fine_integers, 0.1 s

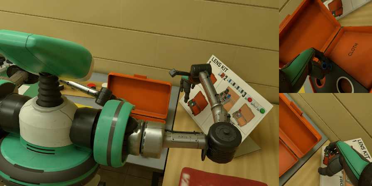R 515 -386 187, 0 0 -100, 97 26 0, 60, tips 15 9 125, 21 84 125, 4 84 125, -12 85 122, -27 87 109. L 433 -124 48, 6 3 -100, -90 43 -4, 14, tips 16 -33 123, 23 -60 124, 5 -65 125, -10 -43 56, -22 -42 51. Base. Camera -520 -369 950, 78 14 -60, 22 -98 5
51509,-38639,18658,-19089,-24913,2,6002,1512,929,12461,2083,8417,12540,397,8446,12516,-1227,8482,12159,-2739,8672,10935,43273,-12423,4806,-16406,26048,-128,1424,1576,-3348,12327,2299,-6036,12430,533,-6507,12488,-1027,-4319,5603,-2201,-4177,5111,0,0,0

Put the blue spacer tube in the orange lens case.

51505,-38648,18667,-19090,-24915,-1,6030,1518,932,12465,2079,8438,12540,398,8466,12519,-1231,8462,12158,-2794,8685,10873,43289,-12319,4607,-16414,26041,-131,0,1588,-5013,11715,2217,-5617,12304,536,-5172,11914,-1065,-4272,5565,-2156,-4158,5120,-8,2,1
